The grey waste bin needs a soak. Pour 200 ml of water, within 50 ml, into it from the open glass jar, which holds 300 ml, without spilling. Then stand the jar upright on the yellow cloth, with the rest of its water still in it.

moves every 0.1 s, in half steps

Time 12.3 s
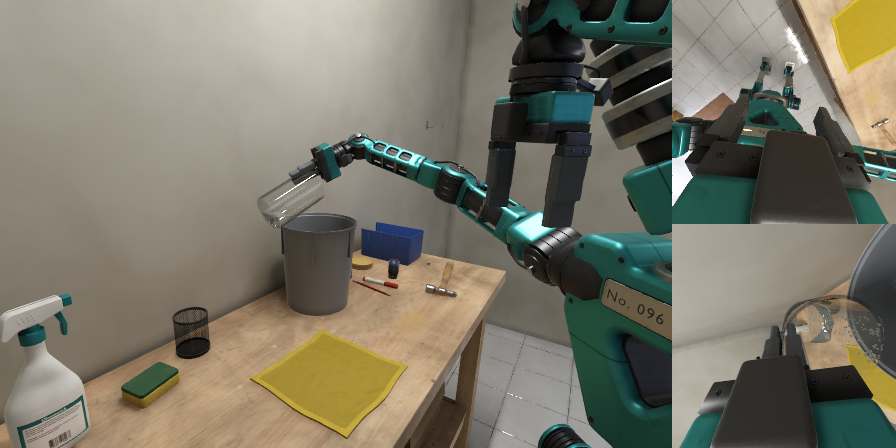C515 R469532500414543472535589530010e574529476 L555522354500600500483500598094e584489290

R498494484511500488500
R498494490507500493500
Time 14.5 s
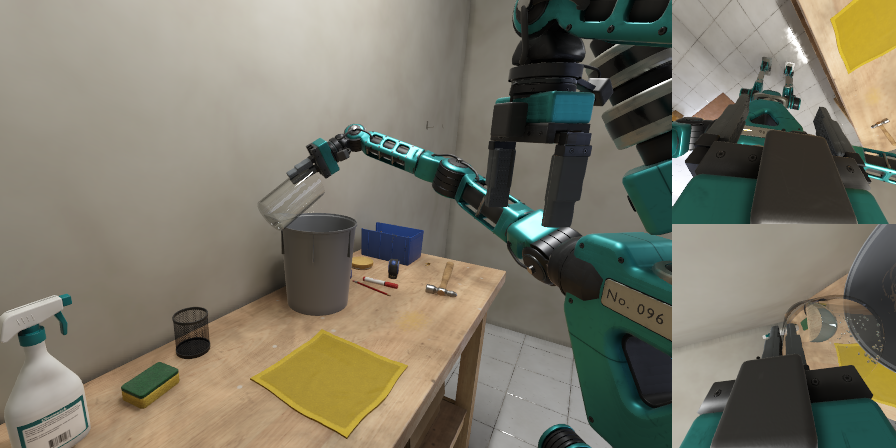C515 R468532498418551475541584536010e572526474 L555522354500600500483500598094e584489290

hold
R501498482501500499500
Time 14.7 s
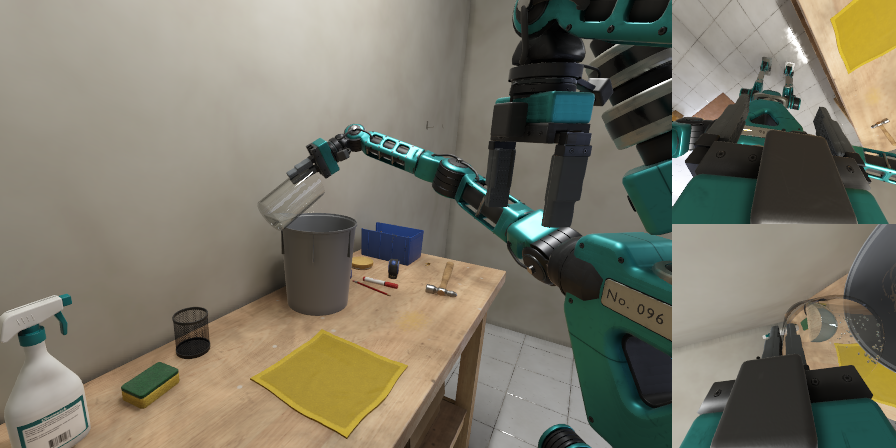C515 R468532498418551475541584536010e572526474 L555522354500600500483500598094e584489290

R501500462504500496500
R503504442507500493500
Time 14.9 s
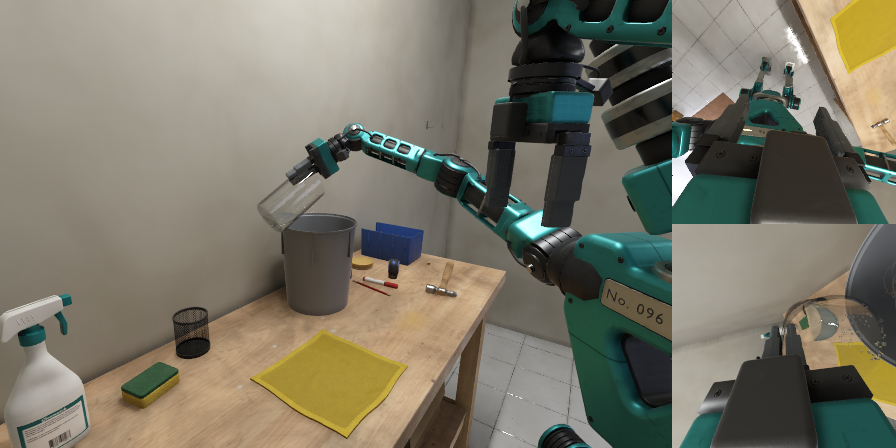C515 R468532494419553476543582537010e575525474 L555522354500600500483500598094e584489290

R507510429508500489500
R513524418512498484500
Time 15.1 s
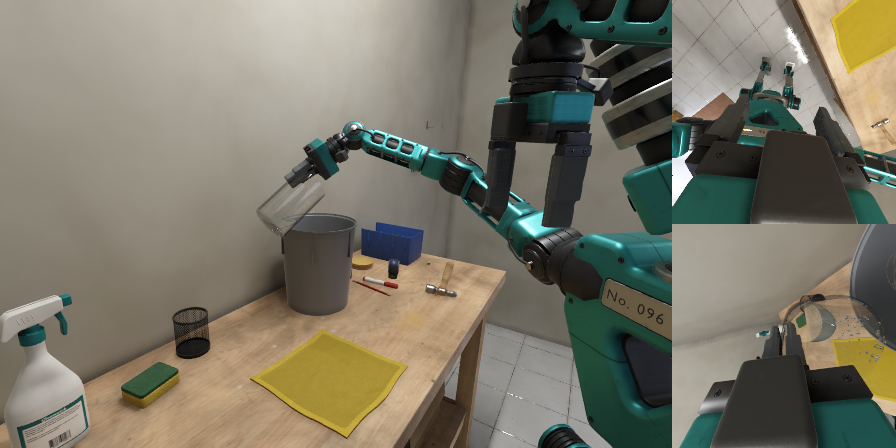C515 R468533489420556478546580539010e578524475 L555522354500600500483500598094e584489290

R518538412515498481500
R523550413518500478500
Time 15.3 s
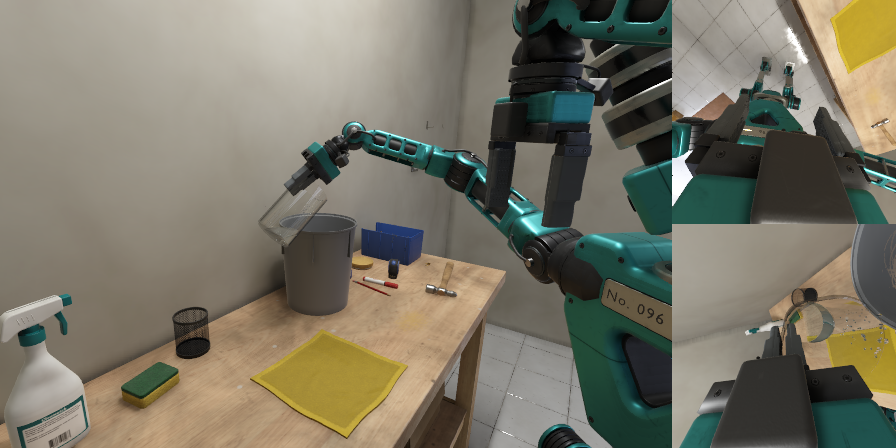C515 R470538477426565482552573545010e581522475 L555522354500600500483500598094e584489290

R527558418519500477500
R528564422519498477500e503472486
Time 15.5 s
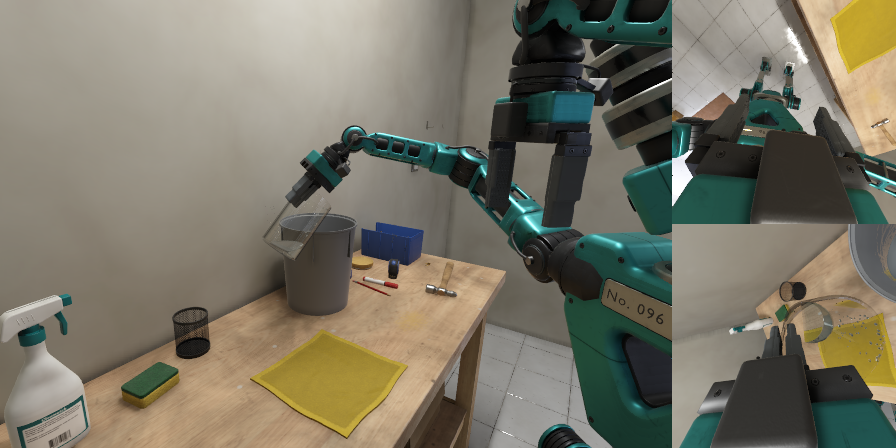C515 R473545468432572487558564550010e582519474 L555522354500600500483500598094e584489290

R530566426518498476500e494466477
R530566429519500474500e485460469
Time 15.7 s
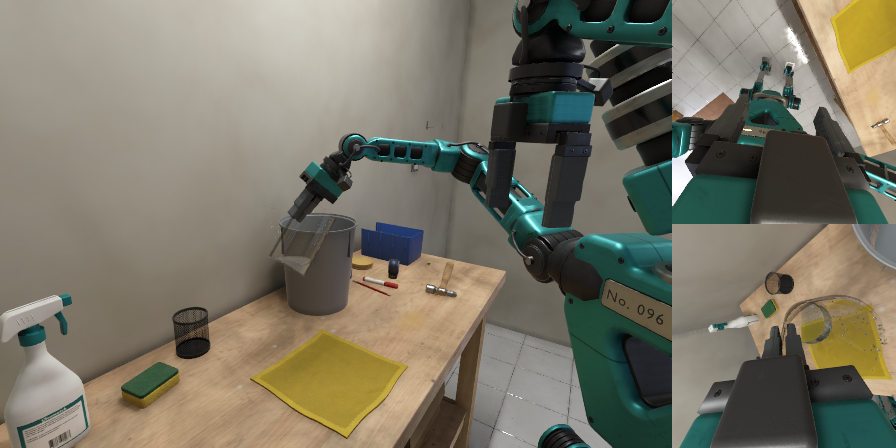C515 R475550462437577491562557554010e582515472 L555522354500600500483500598094e584489290

R531566427521500476500e477458461
R530568429521500476500e470458454
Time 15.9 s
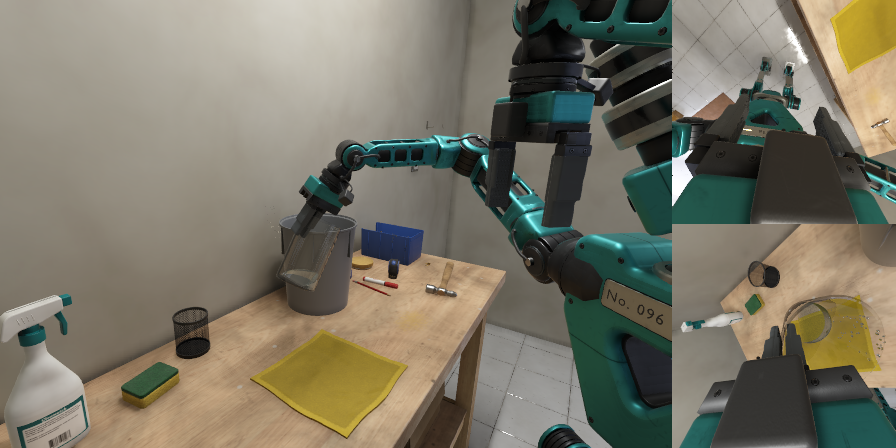C515 R479560452447585499569543558010e580510468 L555522354500600500483500598094e584489290

R530568432521500476500
R530570432519500477500e454474453
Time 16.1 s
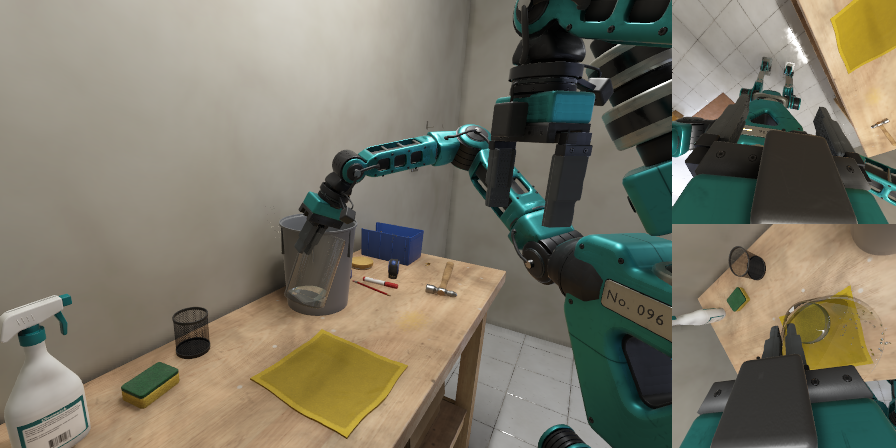C515 R482568444455589506572532561010e576506462 L555522354500600500483500598094e584489290

R530572434519500477500e447498466
R529576439518498478500e439520474
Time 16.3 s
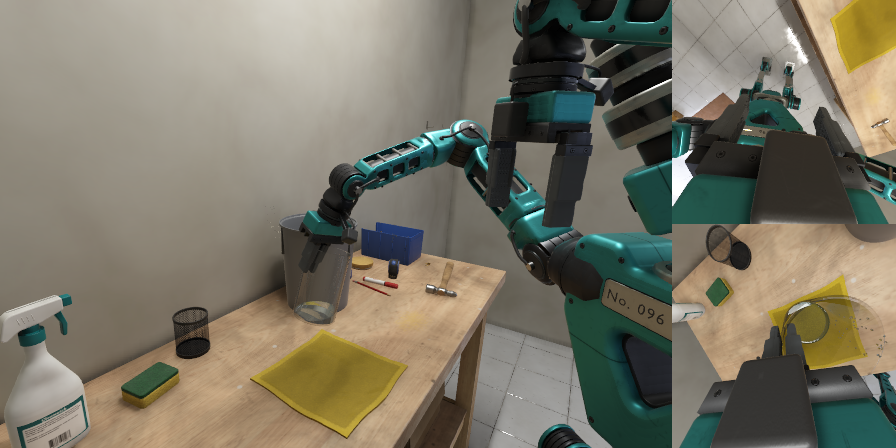C515 R485576437463592513575521563010e570505458 L555522354500600500483500598094e584489290

R526578444517498480500e436532480
R520576453514500483500e436542483
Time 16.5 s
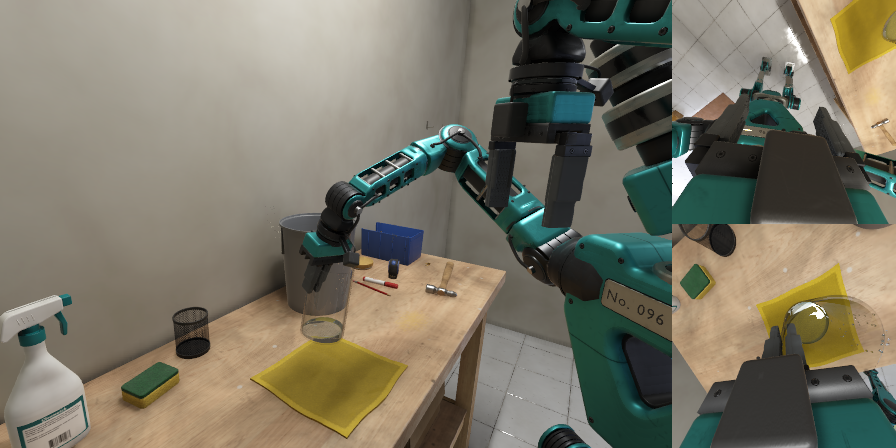C515 R487583432468593518575513564010e563508456 L555522354500600500483500598094e584489290

R516574460511500486500e440550487
R512566470508500489500e452546490
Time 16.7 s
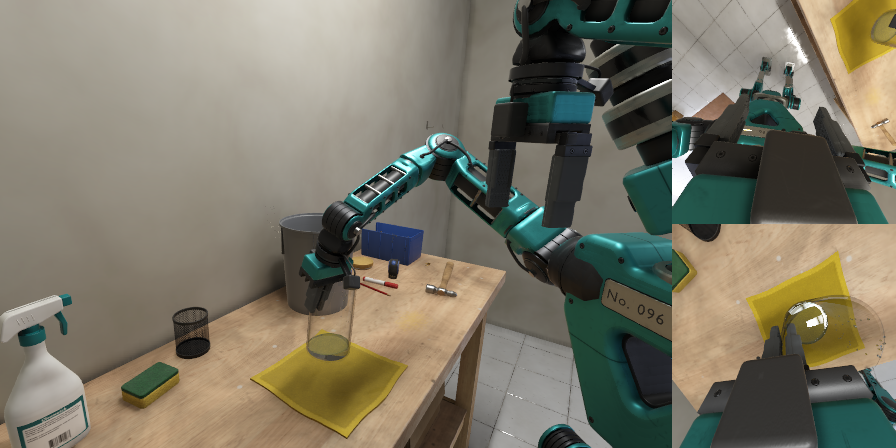C515 R489594426475594524576504565010e557513454 L555522354500600500483500598094e584489290

R510556481506500491500e463530484
R505540489e476514482
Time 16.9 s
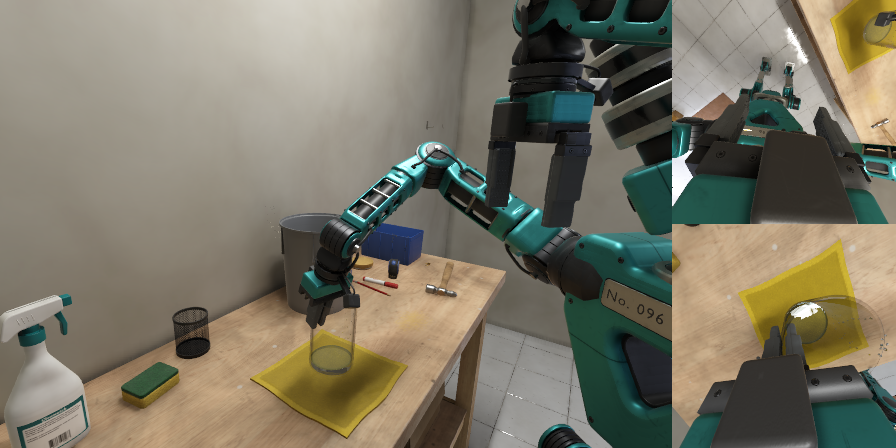C515 R490600424478594525576500565010e553517453 L555522354500600500483500598094e584489290

R503528494e484510488
R501516499501500499500
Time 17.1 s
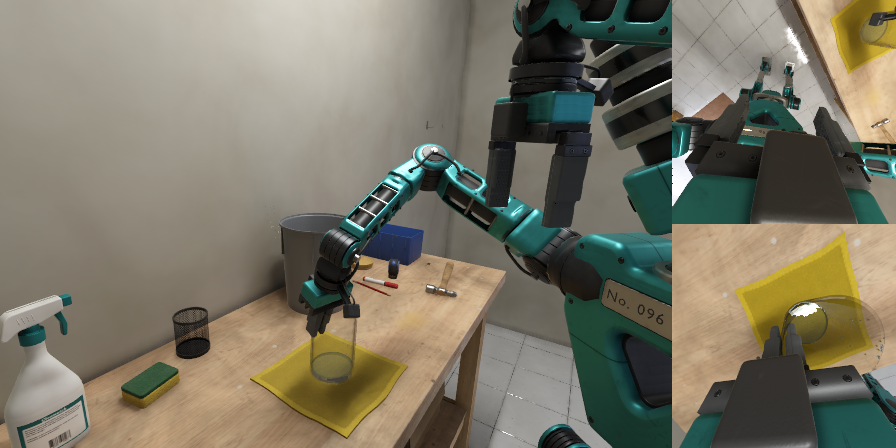C515 R490604423478594526576500565010e551518452 L555522354500600500483500598094e584489290

R503508500
R501500499501500499500
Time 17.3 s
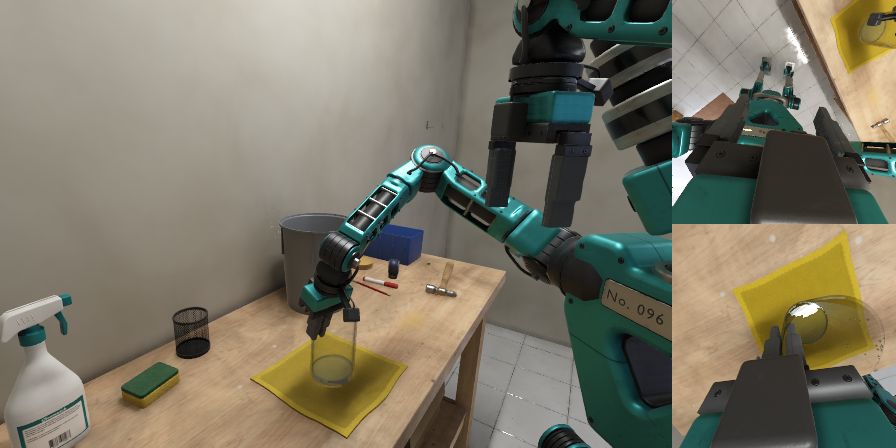C515 R490605423479594526576500565010e551518452 L555522354500600500483500598094e584489290

hold
R501500501
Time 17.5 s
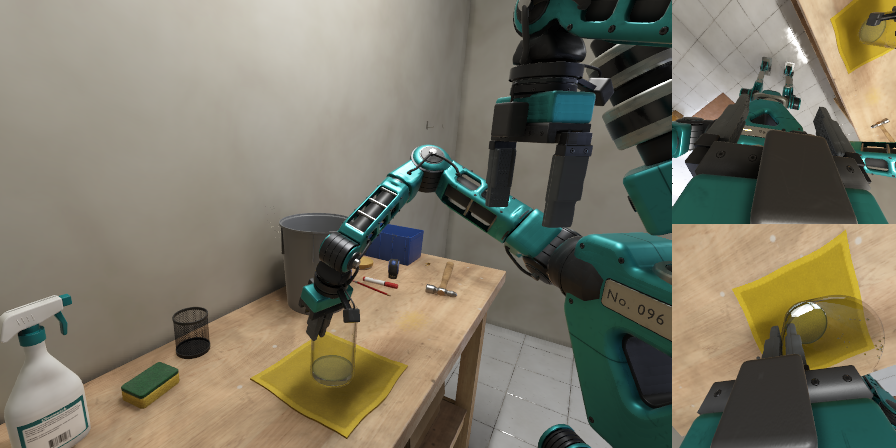C515 R490605423479594526576499565010e550518451 L555522354500600500483500598094e584489290

hold
R501502501501500499535
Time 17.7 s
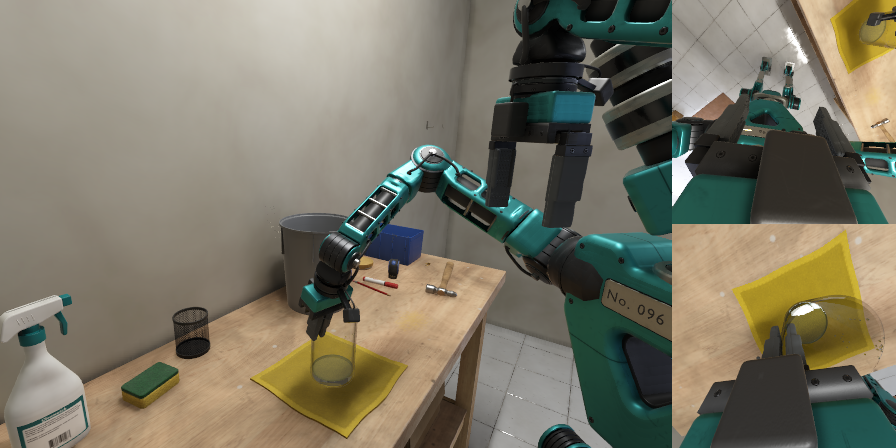C515 R490605423479594526576499565010e550518451 L555522354500600500483500598094e584489290

hold
hold
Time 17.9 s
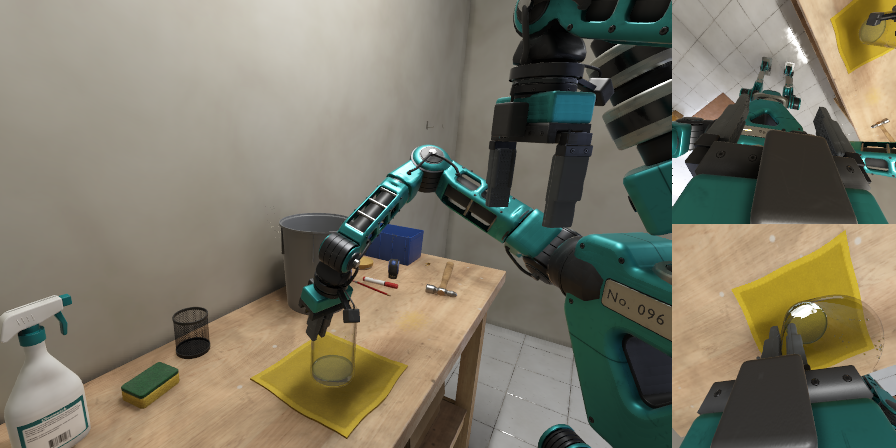C515 R490605423479594527576499565016e550518451 L555522354500600500483500598094e584489290

hold
hold
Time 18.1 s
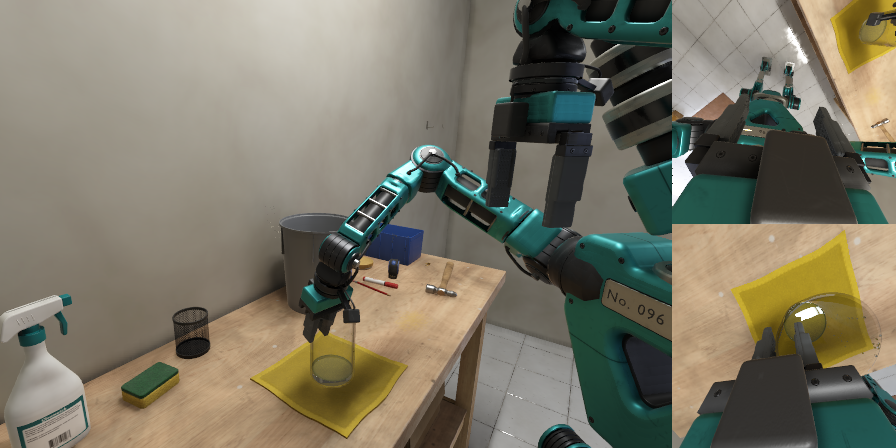C515 R490606423479594527576498565034e550518451 L555522354500600500483500598094e584489290

hold
hold
